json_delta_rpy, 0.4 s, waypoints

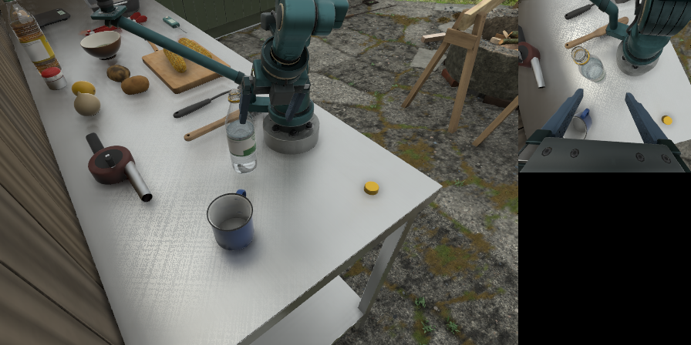R 175 -29 194, -33 -26 -91, -34 93 -14, 80. Camera 670 66 565, -67 -16 -72, -17 98 -7

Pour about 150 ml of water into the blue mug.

{"arm": {"position": {"x": -8.7, "y": -7.3, "z": -23.1}, "rotation": {"roll": -6.0, "pitch": 13.2, "yaw": 11.5}}}
